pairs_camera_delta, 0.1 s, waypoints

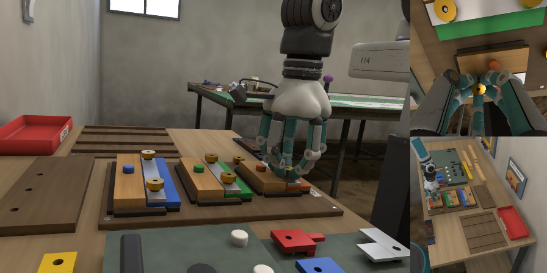R 139 53 514, -8 97 23, 74 -9 67, 20, tips 0 -18 146, 16 -5 146, 10 15 146, -11 15 146, -17 -6 146. Base. Camera 195, 8 -97 -23

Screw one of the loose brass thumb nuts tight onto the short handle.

position x=+0 y=-1 z=+0 rotation rx=+0.0 ry=-0.9 rz=-0.5 grip=-1 thumb thumb_x=+0 thumb_y=-1 thumb_z=+0 index index_x=+0 index_y=+0 index_z=-1 middle middle_x=+0 middle_y=+0 middle_z=-1 ring ring_x=+0 ring_y=+1 ring_z=+0 little little_x=+0 little_y=+0 little_z=-1 | base forward=+0 left=+0 turn_left=+0.0
